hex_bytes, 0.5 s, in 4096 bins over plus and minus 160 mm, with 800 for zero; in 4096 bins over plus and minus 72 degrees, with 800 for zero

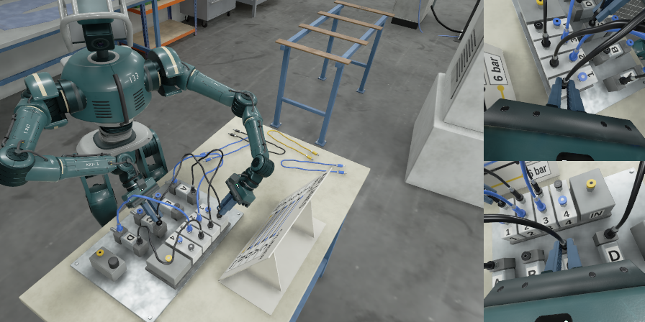R -224 943 772, 53 76 -37, -58 1 -81, 12. L -9 936 807, -61 75 -28, -42 -1 91, 11. Base. Camera 1038, 4 66 75, 100 -6 0

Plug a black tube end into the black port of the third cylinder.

7737F98AF800800800FFF7628018AB800800800FFB800800800
